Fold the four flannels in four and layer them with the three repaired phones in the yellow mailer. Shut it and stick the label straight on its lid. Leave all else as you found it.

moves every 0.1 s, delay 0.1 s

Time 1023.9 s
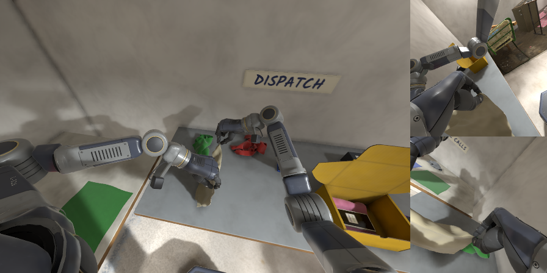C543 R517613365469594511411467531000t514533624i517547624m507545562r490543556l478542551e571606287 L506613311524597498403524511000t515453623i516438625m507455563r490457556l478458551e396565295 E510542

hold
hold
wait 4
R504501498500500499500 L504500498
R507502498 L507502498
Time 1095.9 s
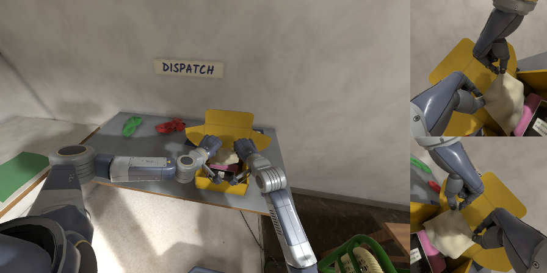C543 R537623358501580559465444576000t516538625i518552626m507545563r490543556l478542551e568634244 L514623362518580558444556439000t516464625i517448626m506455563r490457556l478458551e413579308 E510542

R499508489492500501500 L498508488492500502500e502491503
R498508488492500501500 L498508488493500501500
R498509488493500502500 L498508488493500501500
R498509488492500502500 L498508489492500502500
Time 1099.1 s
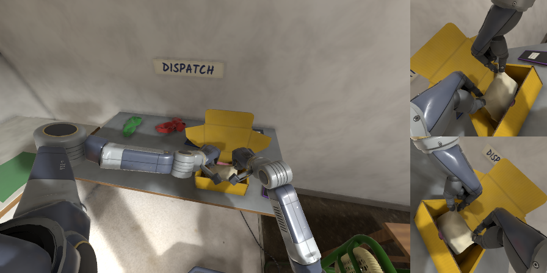C543 R534628345496595529468471590000t516538625i518552626m507545563r490543556l478542551e570632249 L511629348513595527441530425000t516464625i518448626m506455563r490458556l478458551e413565311 E510542

R500483510510500498500 L501486509510500499500
R501483510510500499500 L501486510510500498500t499488496i500514495
R501484510510500499500 L501486511510500498500
R501485511510500498500 L501487511510500498500
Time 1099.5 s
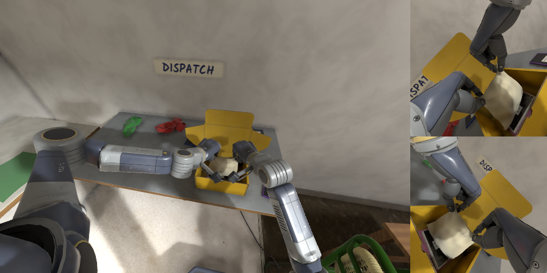C543 R534621350498590543467459585000t516538625i518552626m507545563r490543556l478542551e570632250 L511623354515590541442541430000t516463625i517447626m506455563r490457556l478458551e412567310 E510542

R501486512510500498500 L501488512510500498500e498508498
R502487512510500498500 L502488512510500498500e500507499
R502488512510500498500 L502489512510500498500e500508499
R503489513510500499500 L502491513510500498500
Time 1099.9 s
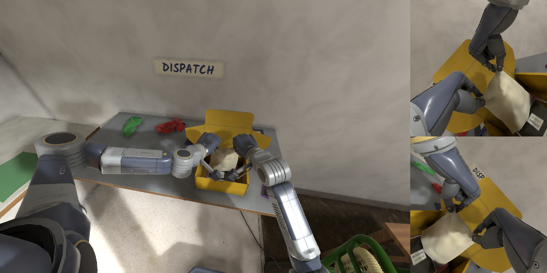C543 R535614358501582557465447577000t516538625i518552626m507545563r490543556l478542551e571631251 L512617361517581555444554438000t516464625i517449626m506455563r490457556l478458551e412572309 E510542

R503490514511500499500 L502492514510500498500
R503491514510501498500 L503492514510500498500
R503493513509500498500 L503493514509500499500
R503494512508500499500 L503495512508500499500
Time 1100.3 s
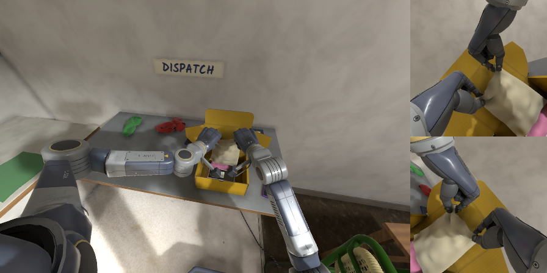C543 R536610364502574567464438570000t516538625i518552626m507545563r490543556l478542551e571631252 L513613367519573565445563445000t516464625i517449626m506455563r490457556l478458551e412576308 E510542

R503495509506500499500 L502496509506500499500
R502497506505500499500 L501497506505500499500
R501498503 L501498503
hold
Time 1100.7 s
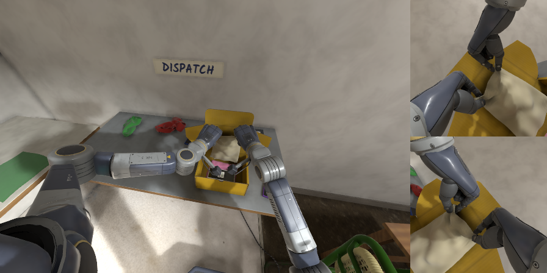C543 R537608368503568573463432564000t516538625i518552626m507545563r490543556l478542551e571631252 L514612371520567571446568451000t516464625i517449626m506455563r490457556l478458551e413580307 E510542

hold
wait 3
R500502499 L500502499
R500505499 L500505499
R500508498499500500500 L500508499499500500500e501502500
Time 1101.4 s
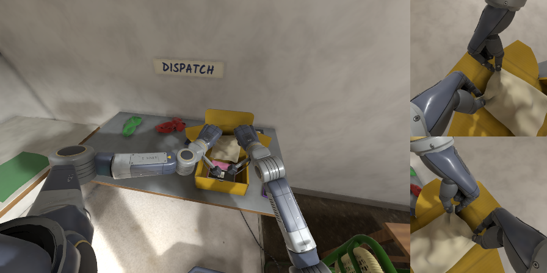C543 R537609368503568574463432564000t516538625i518552626m507545563r490543556l478542551e571631252 L514613372520567571446568451000t516464625i517449626m506455563r490457556l478458551e413582307 E510542

R500509498 L500509499e501502500
R500511499 L500511499
R500513499499500500500 L500512498499500500500
R500512496497500501500 L499511496497500501500
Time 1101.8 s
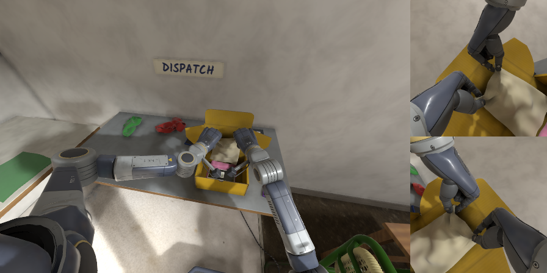C543 R537614368503569573463433565000t516538625i518552626m507545563r490543556l478542551e570632250 L514618372520568571446568450000t516464625i517449626m506455563r490457556l478458551e414585306 E510542

R499510493495500501500 L499511493495500501500
R499509489495500501500 L498510489495500501500
R498509487495500501500 L498509487495500501500
R498510487494500501500 L498509487494500501500e499495501
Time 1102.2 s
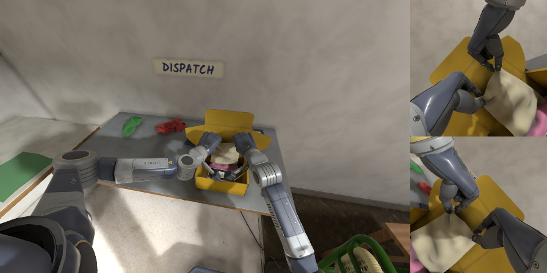C543 R536619365502573568464437569000t516538625i518552626m507545563r490543556l478542551e569633247 L513623368519573566445563446000t516464625i517449626m506455563r490457556l478458551e413585306 E510542

R498510488494500501500 L498510488494500501500e499493502
R499510489494500501500 L498510489494500502500e499494502
R499510489493500501500 L498510490493500502500e500495502
R499510490493500501500 L498510490493500501500e500495502
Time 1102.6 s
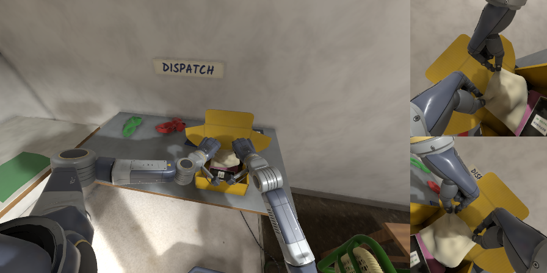C543 R535624361501579562465442574000t516538625i518552626m507545563r490543556l478542551e568634245 L513627364518578560444558441000t516464625i517449626m506455563r490457556l478458551e413583306 E510542

R499510490493500501500 L498511490493500501500
R499511490492500502500 L498511490492500502500
R499510491492500502500 L499510491492500502500
R499510491492500501500 L499510491492500502500
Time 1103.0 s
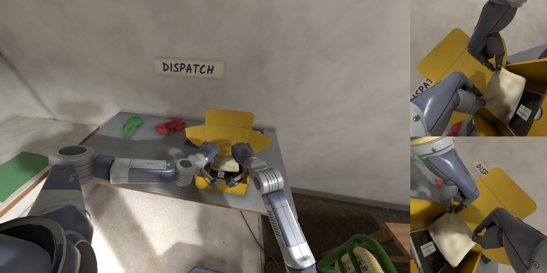C543 R535629356499585552466451580000t516538625i518552626m507545563r490543556l478542551e567634244 L512632359516585550443550435000t516464625i517449626m506455563r490457556l478458551e413580307 E510542

R499510490492500501500 L498510490492500502500
R499510490492500502500 L498510490492500501500
R499510491492500502500 L498509490492500501500
R499509492492500501500 L498508491492500502500
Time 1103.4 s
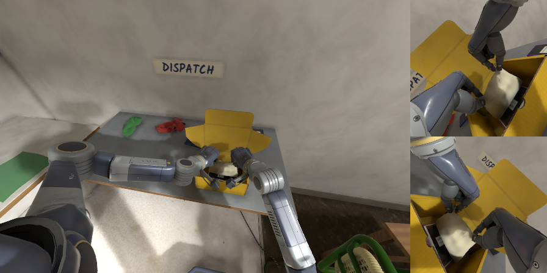C543 R534634351497592540467461586000t516538625i518552626m507545563r490543556l478542551e567634244 L511638355515591538442539429000t516464625i517449626m506455563r490457556l478458551e413577308 E510542

R499507493493500501500 L499507492493500502500e504489505
R500506495495500501500 L500505494495500501500e503491504
R500504496497500500500 L500504496497500500500
R500502497498500500500 L499502497
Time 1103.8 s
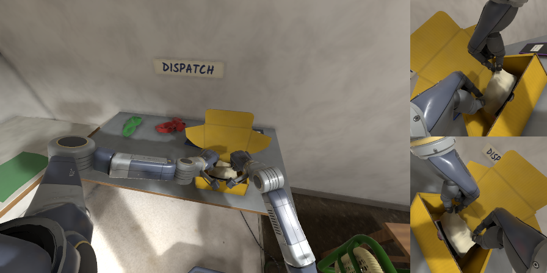C543 R533638349496595532468469589000t516538625i518552626m507545563r490543556l478542551e568634245 L511641351513595529441531425000t516464625i517449626m506455563r490457556l478458551e414574310 E510542

hold
hold
hold
hold
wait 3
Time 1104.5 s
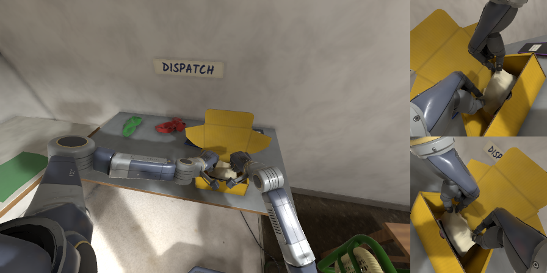C543 R533638348496595530468470590000t516538625i518552626m507545563r490543556l478542551e568634245 L510641351513595529441531425000t516464625i517449626m506455563r490457556l478458551e414574310 E510542

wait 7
R500500497 L500500497499500501500
R500501495499499500500 L499501496498500501500
R500503494498499500500 L499503494498501501500
R499504494497500500500 L499504493498501501500
R499504494496499500500 L499504493497501501500
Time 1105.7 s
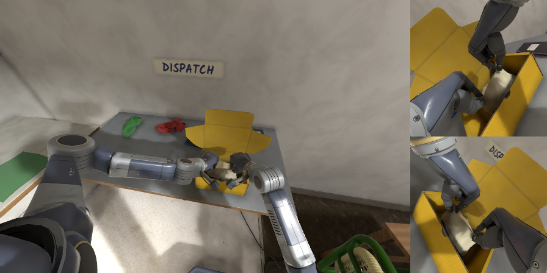C543 R533639347496596529467471590000t516538625i518552626m507545563r490543556l478542551e567634244 L510642350512596527441529425000t516464625i517449626m506455563r490457556l478458551e414574310 E510542

R499505496497499500500 L499504495497501501500
R501506499 L500505498
R501506502501499499500 L501505501501500501500
R502506505502499499500 L501505504502501501500
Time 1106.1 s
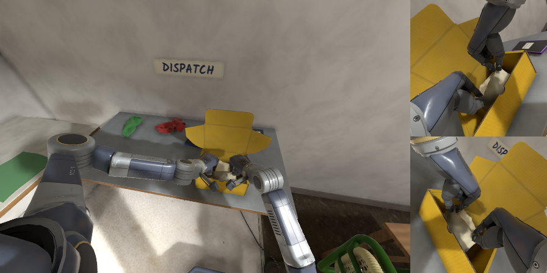C543 R533642346495597525466475591000t516538625i518552626m507545563r490543556l478542551e567634244 L510645348511597523439525425000t516464625i517449626m506455563r490457556l478458551e415574310 E510542

R502506508502499499500 L501504507502501500500
R502505509502500499500 L502504507502501500500
R502504509503500499500 L502504508503500500500e504505501
R502505509503499499500 L501504507503500500500e504504501
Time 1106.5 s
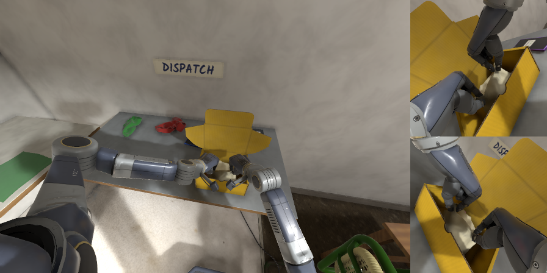C543 R534645350497596528465473590000t516538625i518552626m507545563r490543556l478542551e568634245 L511647351511596526438527426000t516464625i517449626m506455563r490457556l478458551e416576310 E510542

R502505509503499499500 L501504507503500500500
R502504509503500499500 L501503507503501500500
R502504509503500499500 L501503508503501500500
R502504509503500499500 L501503508503500500500
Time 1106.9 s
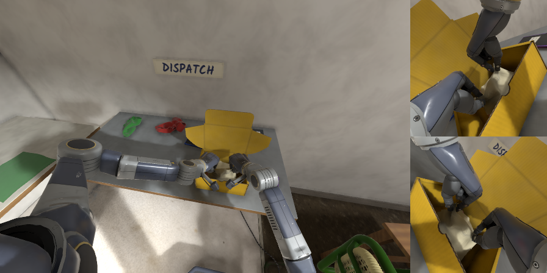C543 R534647354498595531464470588000t516538625i518552626m507545563r490543556l478542551e568633246 L511649355511595530438530428000t516464625i517449626m506455563r490457556l478458551e417578310 E510542

R502504508503500499500 L502503508503500500500
R502504508503500498500 L502503507503500500500
R502505507503499498500 L501503506503500500500
R501506505 L501504505503500500500
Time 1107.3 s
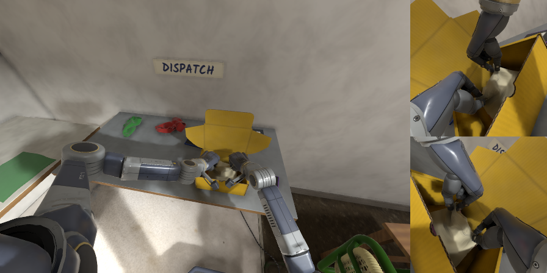C543 R535649358500594535463467587000t516538625i518552626m507545563r490543556l478542551e569633247 L512650359511593534438533429000t516464625i517449626m506455563r490457556l478458551e418581310 E510542

R501506504501500500500 L501505504
R501507504 L500506503
R501509503500500500500 L500507503499500501500
R501509502498500500500 L500508502498500501500
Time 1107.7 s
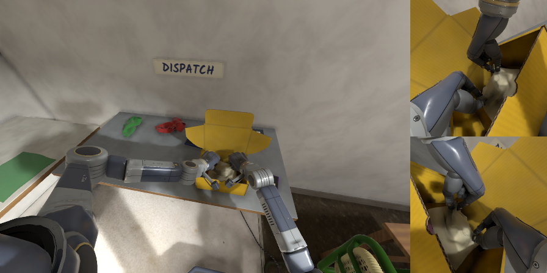C543 R535652361500593537462466586000t516538625i518552626m507545563r490543556l478542551e569633248 L512653361511593536438535430000t516464625i517449626m506455563r490457556l478458551e418584309 E510542

R501508501497500501500e506498507 L500507500497500501500
R501507500495500501500 L500507499495500501500
R501506499494500501500 L500506499494501501500e508487508
R500504499495500501500 L500504499495501501500e507487507
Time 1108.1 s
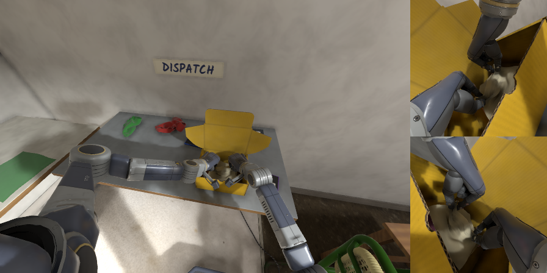C543 R535656362499595531463471588000t516538625i518552626m507545563r490543556l478542551e571631251 L512657362510595530437529428000t516464625i517449626m506455563r490457556l478458551e421581312 E510542

R500503498496500501500 L499503499496500501500e506492505
R500501498 Le504496503
hold
hold
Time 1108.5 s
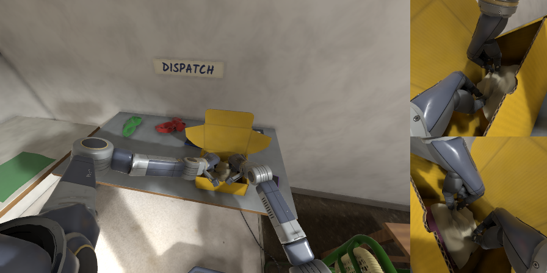C543 R535658361498596526463475589000t516538625i518552626m507545563r490543556l478542551e571631252 L512658361509596526437525427000t516464625i517449626m506455563r490457556l478458551e422579313 E510542

L500498499501500500500
R500498499502500499500 L500497499
R500496499503500499500 L500496498502500499500
R500495498503500499500 L500495498504500499500
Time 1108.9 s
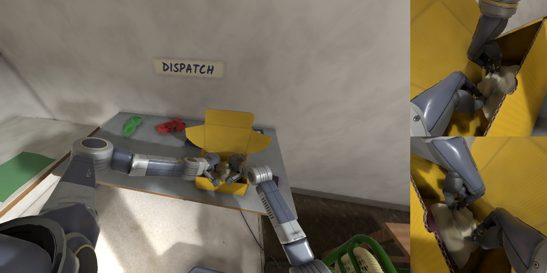C543 R535658361499596528463474589000t516538625i518552626m507545563r490543556l478542551e571631252 L512657361509596526437526427000t516464625i517449626m506455563r490457556l478458551e422579313 E510542

R501495498504500499500 L500495498505500499500
R501495499505500499500 L499494499505500499500
R500495499505500500500 L499494499504500499500
R500494499504500500500 L500494499504500499500
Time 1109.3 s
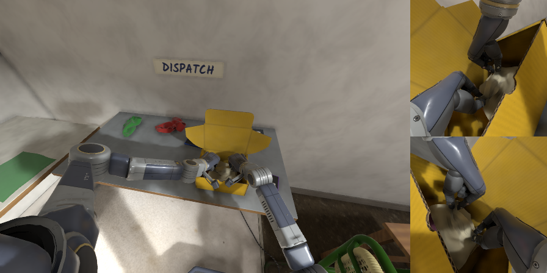C543 R535656361500594533463469587000t516538625i518552626m507545563r490543556l478542551e570632250 L512655361510594532437531429000t516464625i517449626m506455563r490457556l478458551e420583311 E510542

R501494499504500499500 L500494500505500500500
R501495499505500499500 L500494500505500500500
R500495499505500499500 L500495499504500499500
R500495499505500499500 L500495499504500499500e498506496
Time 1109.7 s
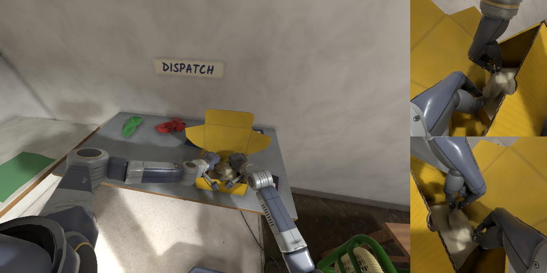C543 R535653361500592539462464585000t516538625i518552626m507545563r490543556l478542551e569633247 L512653362511592539437536431000t516464625i517449626m506455563r490457556l478458551e418586309 E510542

R500496500505500499500 L500495499505500499500e498506496
R500496500505500499500 L500495500506500499500e498507496
R501496500505500499500 L500496501505500499500
R501496500505500499500 L500496501505500499500
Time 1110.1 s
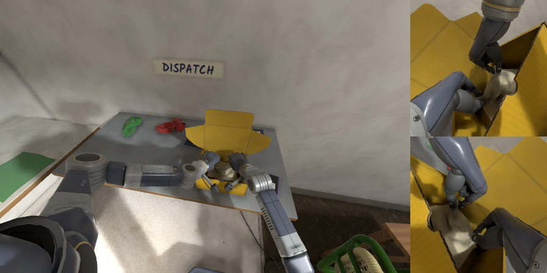C543 R535652362502589546462458582000t516538625i518552626m507545563r490543556l478542551e568634245 L512651362512588545438542434000t516464625i517449626m506455563r490457556l478458551e417589307 E510542

R501497501505500499500 L501496501505500499500
R501496502505500499500 L501496502505500499500
R501497502505500499500 L500497503505500499500
R501498501504500499500 L500497503505500499500
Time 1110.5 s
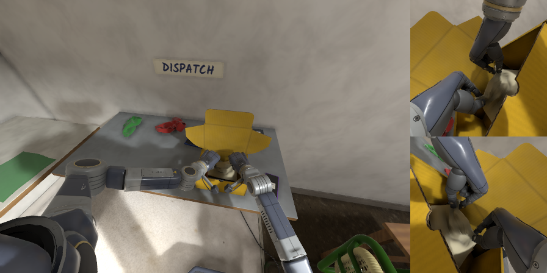C543 R536650363503585553461452579000t516538625i518552626m507545563r490543556l478542551e567634243 L513649364514585551439548437000t516464625i517449626m506455563r490457556l478458551e417593305 E510542

R500498500503500500500 L500498502504500500500
R500498500503500500500 L500498501502500500500
L501499500501500500500
hold
